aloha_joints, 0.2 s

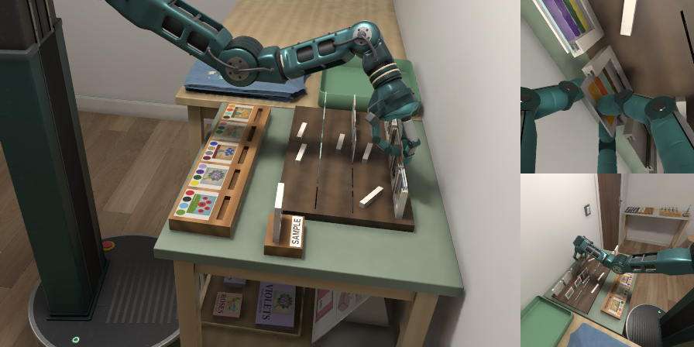R joints 13 55 59 -35 -75 -124, 702 -215 94, 25 -10 -96, -36 91 -19, 23, tips 0 -27 152, -1 -1 144, -26 15 152. Torso joints 561. Base. Camera 376 -1119 649, 4 83 -56, 100 -2 3
[0.232, 0.961, 1.027, -0.606, -1.303, -2.171, 0.15, 0.000, -0.027, 0.152, -0.001, -0.001, 0.144, -0.026, 0.015, 0.152, 0.561, 0.000, 0.000, 0.000]

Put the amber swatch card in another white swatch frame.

[0.233, 0.958, 1.032, -0.605, -1.304, -2.173, 0.17, 0.000, -0.025, 0.151, -0.008, -0.005, 0.139, -0.024, 0.014, 0.152, 0.561, 0.000, 0.000, 0.000]
